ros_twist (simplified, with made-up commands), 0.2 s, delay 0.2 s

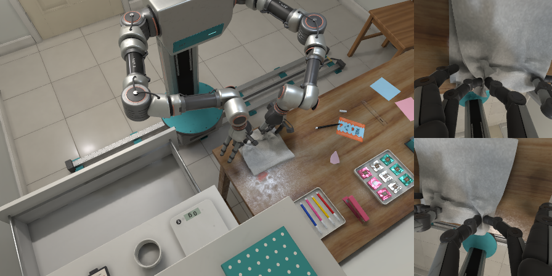R 627 -71 794, 10 19 -98, 20 -97 -17, 0, tips 0 -11 145, 23 100 132, 0 7 145, -23 99 132. L 622 51 780, -5 -22 -97, 1 -97 22, 1, tips 0 11 145, 23 -51 147, 0 -8 145, -23 -45 150. Base. Camera 1044 -498 1857, -42 25 -87, 50 86 1

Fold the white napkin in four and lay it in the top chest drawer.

right_twist: {linear: {x: 0.003, y: 0.016, z: 0.003}, angular: {x: 0.01, y: 0.03, z: 0.00}}
right_gripper: {position: 0.000}
right_thumb: {thumb_x: 0.000, thumb_y: 0.000, thumb_z: 0.000}
right_index: {index_x: 0.000, index_y: 0.000, index_z: 0.000}
right_middle: {middle_x: 0.000, middle_y: 0.000, middle_z: 0.000}
right_ring: {ring_x: 0.000, ring_y: 0.000, ring_z: 0.000}
left_twist: {linear: {x: 0.008, y: 0.009, z: 0.038}, angular: {x: 0.04, y: -0.11, z: 0.01}}
left_gripper: {position: 0.000}
left_thumb: {thumb_x: 0.000, thumb_y: 0.000, thumb_z: 0.000}
left_index: {index_x: 0.000, index_y: 0.000, index_z: 0.000}
left_middle: {middle_x: 0.000, middle_y: 0.000, middle_z: 0.000}
left_ring: {ring_x: 0.000, ring_y: 0.000, ring_z: 0.000}
cmd_vel: {linear: {x: 0.000, y: 0.000}, angular: {z: 0.00}}
